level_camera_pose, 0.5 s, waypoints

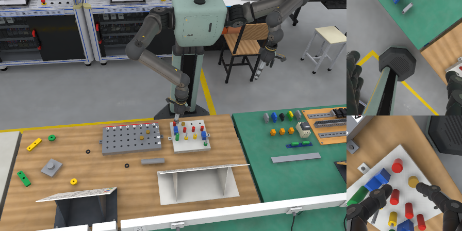R 89 1284 1049, 0 100 0, 44 0 90, 36, tips 0 -28 145, 23 102 129, 0 26 146, -23 101 131. L 553 1025 1211, 0 100 0, -59 0 -81, 126, tips 0 76 145, 23 -74 147, 0 -74 147, -23 -74 147. Base. Camera 1379, 3 77 64, 100 -4 0
R522821512500600500544500590036t500500500i500500500m500500500r500500500 L638756553500600500441500419126t500500500i500500500m500500500r500500500 B500500500

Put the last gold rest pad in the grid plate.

R529824514501600500538499592036i500499501m500499500r500503497 L639756553
